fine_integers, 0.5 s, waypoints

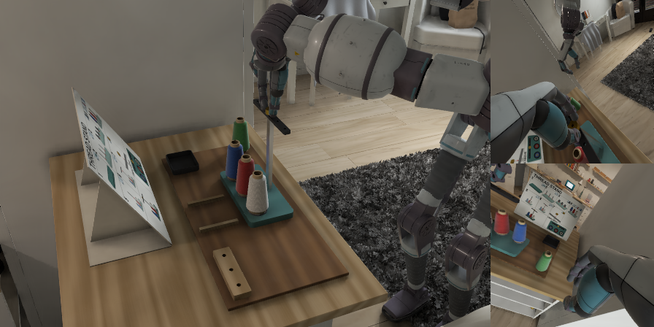R 435 -483 202, 1 0 -100, 92 -39 1, 31, tips 22 32 153, 33 84 155, 9 84 154. L 662 -201 274, 1 0 -100, 43 90 0, 16, tips 22 -39 153, 33 -76 154, 8 -76 154. Camera 1340 645 807, -49 -68 -54, -81 58 0
43498,-48280,20166,26185,17313,94,3113,2151,3218,15306,3345,8391,15482,944,8353,15410,66164,-20108,27379,6875,30608,45,1636,2221,-3925,15310,3309,-7634,15384,847,-7568,15366

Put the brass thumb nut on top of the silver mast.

43499,-48310,20163,26187,17316,103,3136,2177,3234,15311,3344,8397,15480,943,8359,15407,66106,-20233,27786,6855,30624,43,1837,2215,-3822,15310,3297,-7740,15384,848,-7680,15380
